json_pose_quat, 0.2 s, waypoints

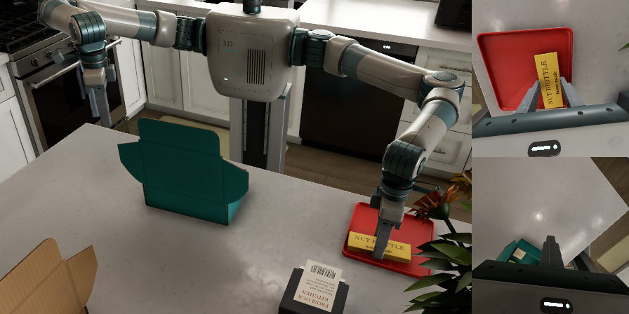R 589 -258 201, 0 0 -100, -89 -45 0, 0. L 645 501 21, 0 0 -100, 100 -1 0, 51. Base. Camera 1457 385 808, -78 -24 -58, -30 95 1
{"right": {"position": [0.589, -0.258, 0.201], "rotation": [0.001, 0.851, -0.525, 0.000], "gripper": 0.000}, "left": {"position": [0.645, 0.501, 0.021], "rotation": [0.001, 0.711, 0.703, -0.002], "gripper": 0.051}, "base": [0.000, 0.000, 0.000]}

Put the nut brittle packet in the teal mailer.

{"left": {"position": [0.644, 0.501, 0.030], "gripper": 0.050}}
